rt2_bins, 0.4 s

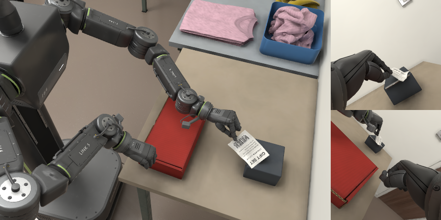R 491 -150 895, 21 0 -98, 98 -1 21, 0, tips 29 54 86, 18 35 53, 5 34 54, -9 32 49, -19 32 46. L 740 -5 914, 66 -28 -69, -71 6 -70, 0, tips 11 -36 103, 19 -36 103, 5 -37 55, -8 -33 50, -17 -33 45. Base. Camera 654 -598 1760, -15 60 -79, 97 24 0

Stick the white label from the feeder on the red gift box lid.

0 129 129 127 128 128 132 255 128 128 128 128 128 128 128 128 128 128 128 128 128 128 128 111 130 167 122 123 128 255 127 129 129 127 125 129 128 127 126 128 127 127 128 127 127 128 128 128
